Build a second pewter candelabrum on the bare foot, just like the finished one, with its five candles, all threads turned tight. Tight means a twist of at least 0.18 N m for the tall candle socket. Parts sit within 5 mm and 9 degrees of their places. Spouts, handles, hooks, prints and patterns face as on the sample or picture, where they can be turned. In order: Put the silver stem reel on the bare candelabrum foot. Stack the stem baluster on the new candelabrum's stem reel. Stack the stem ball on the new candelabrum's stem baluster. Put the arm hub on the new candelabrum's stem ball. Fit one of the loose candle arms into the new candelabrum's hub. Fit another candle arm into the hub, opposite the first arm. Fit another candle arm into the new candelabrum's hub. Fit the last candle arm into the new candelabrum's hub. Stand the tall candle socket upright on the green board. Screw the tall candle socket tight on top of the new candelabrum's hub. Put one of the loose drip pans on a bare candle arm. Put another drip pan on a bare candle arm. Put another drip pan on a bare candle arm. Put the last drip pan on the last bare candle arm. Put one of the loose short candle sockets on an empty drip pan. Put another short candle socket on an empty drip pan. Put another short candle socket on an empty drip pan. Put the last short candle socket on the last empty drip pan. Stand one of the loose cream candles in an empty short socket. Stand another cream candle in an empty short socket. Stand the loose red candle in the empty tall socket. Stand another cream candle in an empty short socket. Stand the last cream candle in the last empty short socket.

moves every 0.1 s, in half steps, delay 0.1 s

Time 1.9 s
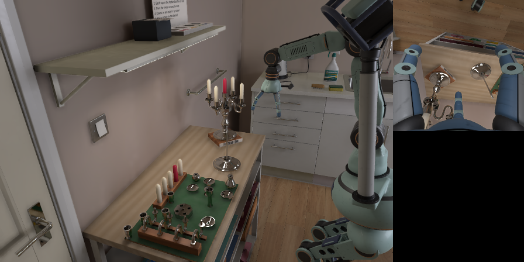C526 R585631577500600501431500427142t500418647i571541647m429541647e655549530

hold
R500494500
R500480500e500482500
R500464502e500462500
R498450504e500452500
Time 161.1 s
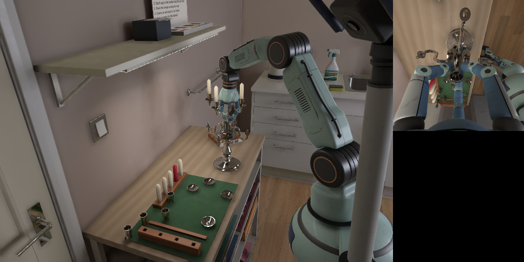C526 R531631553497600502564504423021t500481646i512507646m480511647e570543477

R499496494500494500500t500498500i501501500m498501500
R499496494500494500500t500497500i503502500m496502500
R499498496500474498500
R498500498502432498500m499501500
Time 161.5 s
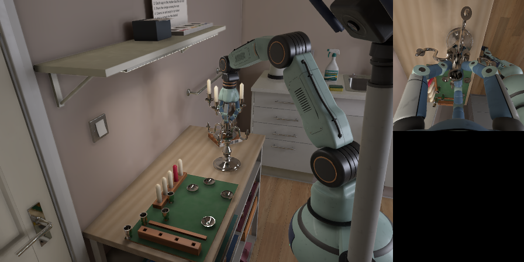C526 R531630552497600502568504427028t500477647i515508646m478512647e570543476

R498500500502402498500t500501499m501500500
R500500500502390498500m502499500
R500500500504388499500i499500499
R500500500504388500500t500502499
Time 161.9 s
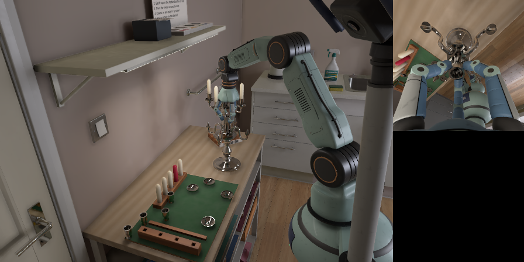C526 R531631552497600502599503490030t500476646i517509647m478512647e570543477

R500498500502390498500
R500498500502390498500i499498499
R500500500502388498500i498497499
R502500498502388498500i498496499
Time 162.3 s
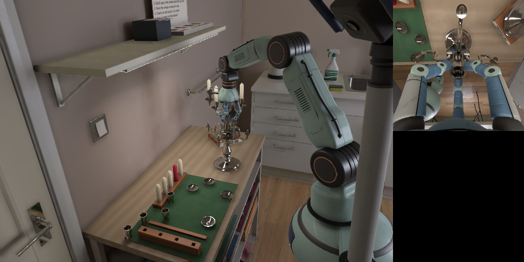C526 R531630552497600502575501566030t500477646i517511646m479512647e570543477

R500500498502390498500
R498500498502388498500i498494498
R498502498502388498500i497493498
R500502496502390498500i497492497
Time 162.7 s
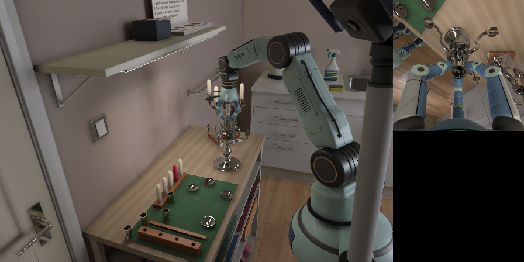C526 R531630552497600502501498600030t500477645i517513647m479512647e570543477

R502500496502390498500i497491497
R502500496502388498500i496491497
R504500499502388498500i495491497
R504500499504388499500i495491497
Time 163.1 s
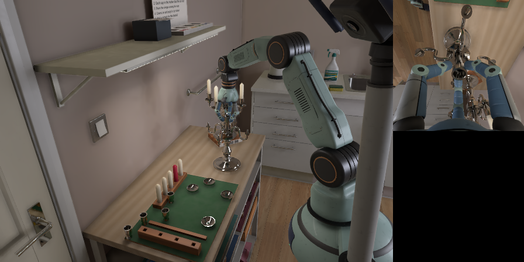C526 R530630552497600502427497568029t500478645i518510646m479512647e570543476

R504500500504388499500i494492497
R504500500502388498500
R504500500502390498500i493494497
R502500502504388499500
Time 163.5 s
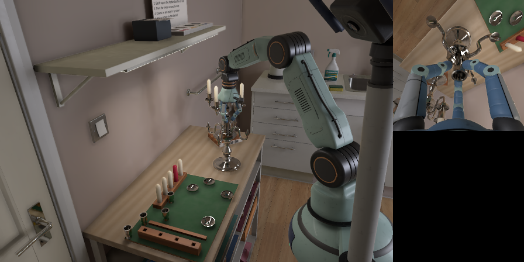C526 R530630552497600502400497492028t500478645i517507646m478512647e570543476

R502500502504388499500
R502500502504390499500i494496497
R502500502504388499500i494497497
R500500502504388499500
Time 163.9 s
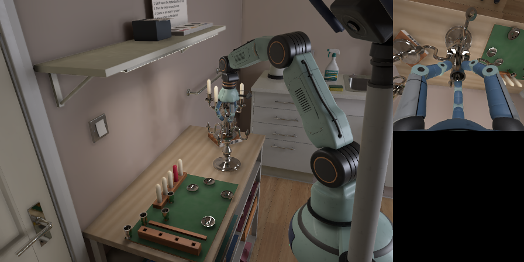C526 R531631552497600502439500421027t500478645i515506645m478512647e570543476

R500498502504390499500i496498498
R500498504504390499500
R500500504502410498500i497498499
R498500502502454498500t500500501i497499499
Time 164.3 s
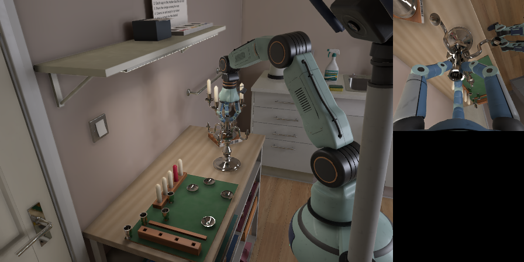C526 R531630552497600502515502401026t500478645i514507645m478512647e570543476

R498500500502486500500i498498499
R500500500500498500500i499498499
Rt500501500
hold
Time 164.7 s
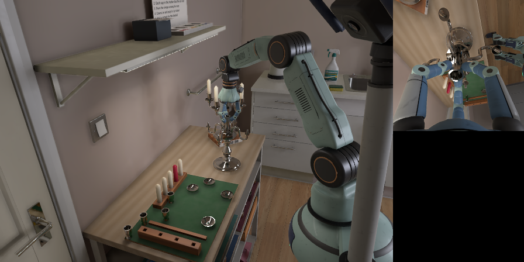C526 R531630552497600502527503404027t500477646i514508645m478512647e570543476

Rt500501499i500498499
R498500500
Ri500498499
R496500500i500498500
Rt500501500i500498500
Ri500498500
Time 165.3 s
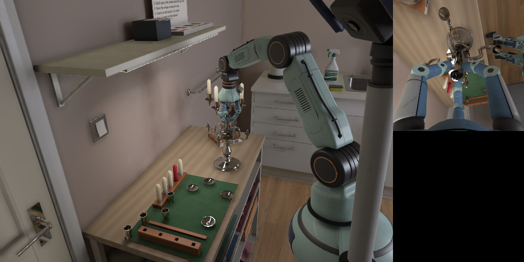C526 R530630552497600502527503404027t500477646i515508645m478512647e570543476

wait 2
Rt500499501i501501501m505498500
R500502500500502500500
R500502500500504500500m505498500
R500500500t500501500m501500500
R500500500500504500500t500505498i495497498m505497497
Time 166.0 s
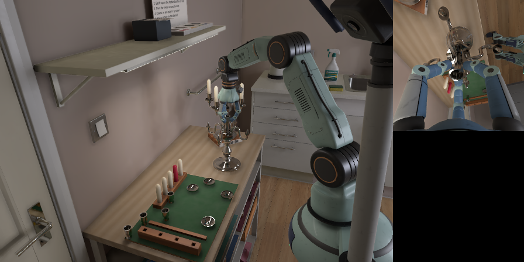C526 R530630552497600502526503403027t500476647i517509647m482511647e570543476

R500500502500512500500t500507497i492496496m508495496
R500500502498548502500
R500498500498588502500t500506498i492496496m509494496
R500498500498608502500t500507498i490495496m510493495
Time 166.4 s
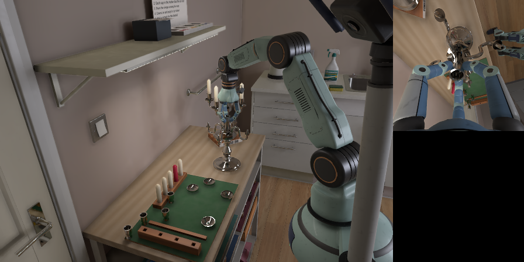C526 R530631552497600502510502400024t500479646i515508646m483511646e570543476

R502498500498610502500t500508497i489494494m512491494
R502498500498610502500t500509496i487493493m513490493
R502498502496612501500t500510496i485492492m515489492
R502498502496612501500m516488491
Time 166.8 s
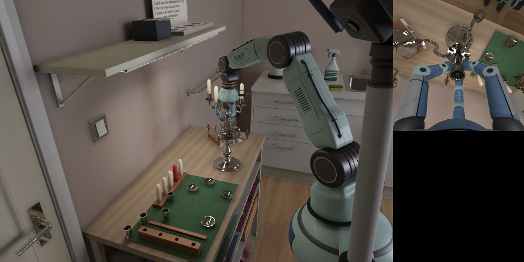C526 R530631552497600503435500424023t500480646i515508646m483511646e570543476

R504498500496612501500t500510496
R504498500498612502500i484492491m515488491
R504498500498612502500
R504498500496610501500
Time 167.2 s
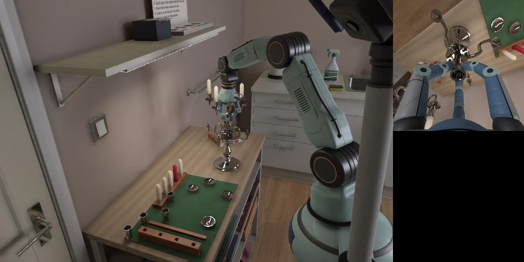C526 R530631552497600502400497497022t500481646i515509646m484512646e570543476

R504498500496610501500
R506498501496612501500
R506498499496612501500
R504498499498610502500
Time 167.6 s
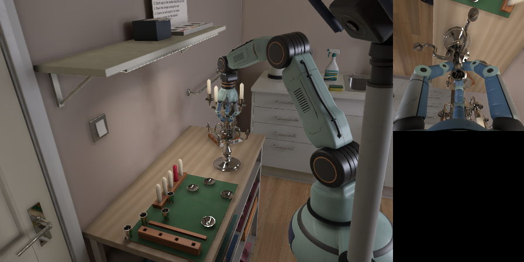C526 R530631552497600502431497572022t500481646i516509646m484512646e570543477

R504498499498610502500
R504498499496612501500t500509496i482492490m513487491
R504498499496610501500
R504498497496612501500
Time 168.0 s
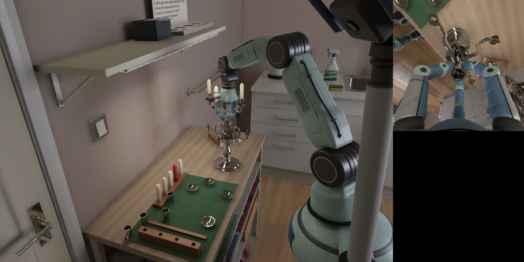C526 R530631552497600502506498600022t500481646i516509646m485512646e570543477

R504498497498610502500
R504498497498610502500
R502498496496612501500i481494490m512488492
R502498496496612501500
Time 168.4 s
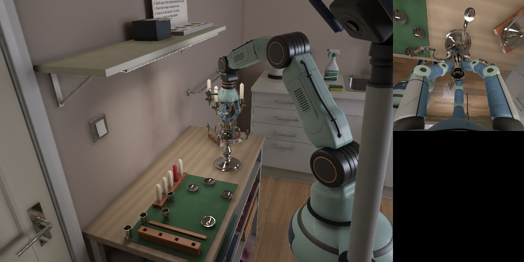C526 R530631552497600502577501563022t500480646i516508646m485511646e570543477

R502496496496610501500
R500496496498610502500
R500498496498612502500
R500496496498612502500
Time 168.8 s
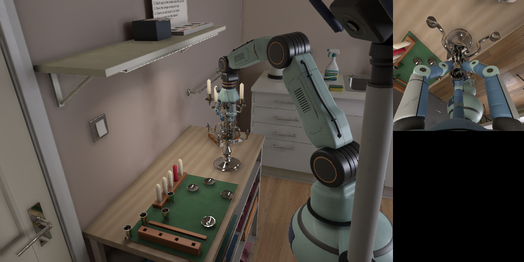C526 R530631552497600502599503486022t500479646i515508646m484510646e570543477

R500496498496604501500
R498496498498566502500
Rt500511495i484494492
hold
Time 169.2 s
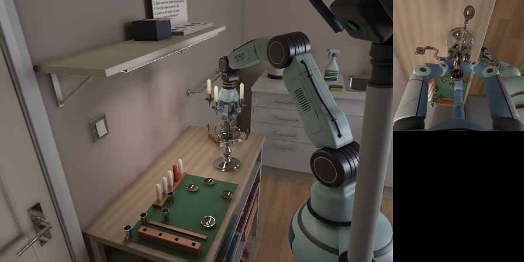C526 R530631552497600502567504426022t500479646i514508646m483510646e570543476

hold
Rt500506498i491497496m507495497
R500496498500498500500t500499500i499500500m501500500
R500498498500496500500t500498500i502501500m498501500
R500498500500488500500t500497500i502501500m497501500
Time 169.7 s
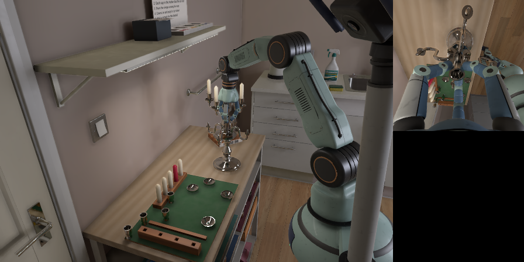C526 R530631552497600502566504425025t500478647i515509646m482510647e570543476

R500498500500450498500
R500500500502410498500
R500502500504394499500
R500500500504390499500t500501499i500500499
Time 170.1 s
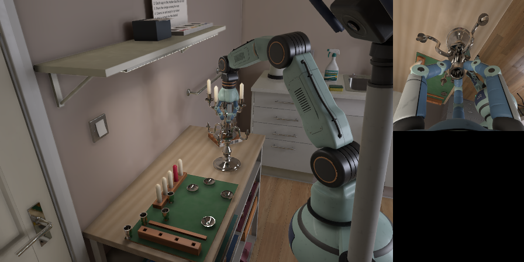C526 R530630552497600502593504462029t500475647i517510646m480511646e570543476

R500500500502388498500
R500500500502388498500t500501500
R500500500502390498500
R500500500504390499500
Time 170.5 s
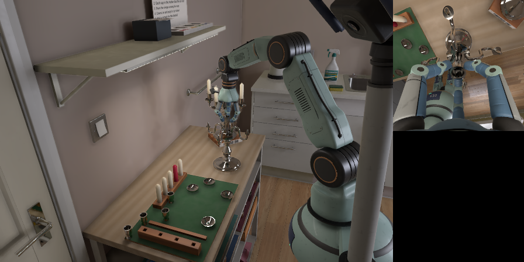C526 R530630552497600502590502543030t500476646i518511646m480511646e570543476

R498500500504390499500
R498500498502388498500
R500500498502388498500i499497499
R500500500502390498500
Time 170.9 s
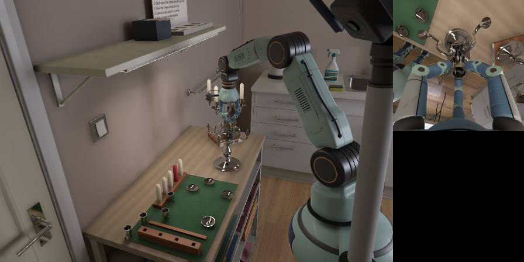C526 R530630552497600502529499596030t500477646i519512646m480511646e570543476

R500500500502390498500i498496499
R500500498504388499500i497496499
R502500498504388499500
R502498500502388498500i496496499
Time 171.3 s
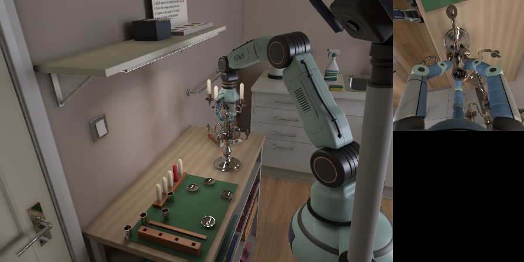C526 R530631552497600502449496586030t500477646i519511646m480511646e570543476

R502500500502390498500
R500500500504388499500
R500500500504390499500
R502500500502390498500i497497498
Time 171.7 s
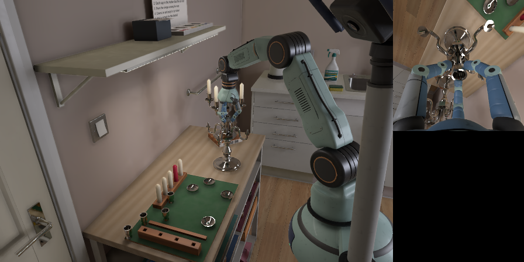C526 R530630552497600502402496521029t500477646i518510646m480511646e570543476

R502500500502388498500i497498498m501500499
R500500502504388499500
R500498500504388499500
R500498500504388499500i498499499
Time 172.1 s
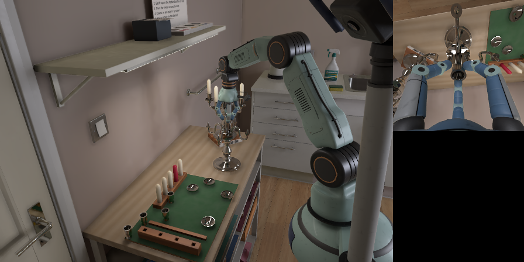C526 R530631552497600502419498442028t500477646i517509645m480511646e570543476

R500500500504390499500
R500500502504388499500
R500500500502390498500
R500500500502396498500i500499500
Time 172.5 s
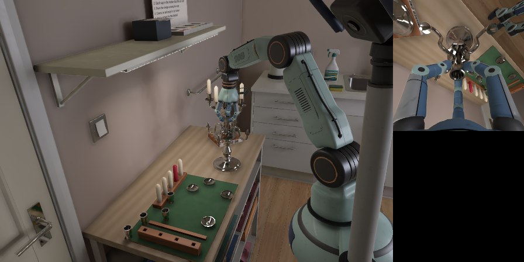C526 R530630552497600502488502401028t500477646i516510645m480511646e570543476

R500500502502436498500
hold
R500500500500496500500i501500500
hold
